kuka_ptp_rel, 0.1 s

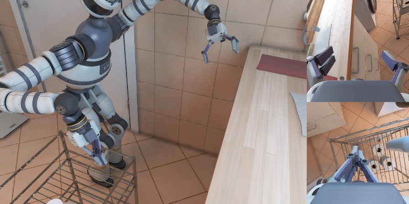R joints 133 106 74 119 -98 -73 29, 349 -469 96, 36 2 -93, -25 -96 -11, 0. L joints 158 12 15 68 -141 47 53, 623 80 293, 40 -70 -59, -84 -2 -54, 120. Torso joints 366. Camera 742 -917 739, -32 75 -58, 92 40 0

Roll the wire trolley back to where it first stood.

R: PTP_REL {A1 -0.33, A2 3.47, A3 1.46, A4 0.19, A5 0.62, A6 -2.08, A7 -2.04}
